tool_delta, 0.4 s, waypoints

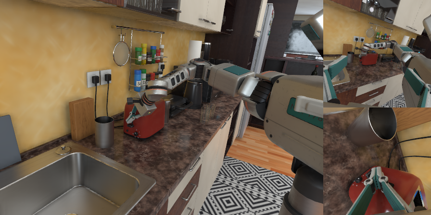R -133 404 929, -50 76 42, -54 -65 54, 0. L 308 84 355, -41 7 91, 91 -5 41, 144. Camera 518, 2 33 94, 100 -7 0

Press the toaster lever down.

R526516414500499500568 L500500500
